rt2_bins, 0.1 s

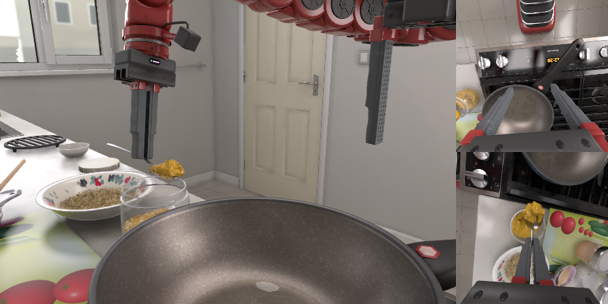R 688 -444 1051, 20 13 -97, 97 8 21, 5. L 585 -105 1107, 0 0 -100, 0 100 0, 80. Camera 925 -1 1176, -65 -71 -26, -73 68 -1

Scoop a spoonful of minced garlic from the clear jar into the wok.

0 132 143 131 130 131 135 255 128 127 128 128 128 128 0
